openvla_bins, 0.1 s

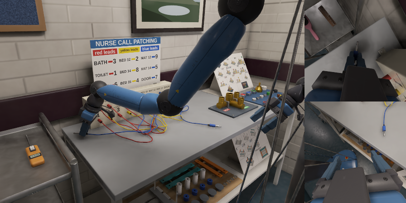R 443 91 874, -68 67 29, 5 -34 94, 94. L -311 138 958, -41 84 35, 10 -34 93, 13. Base. Camera 1269, 0 -94 -35

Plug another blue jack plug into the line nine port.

128 128 128 128 128 128 255 132 112 117 128 130 129 0 128 128 128
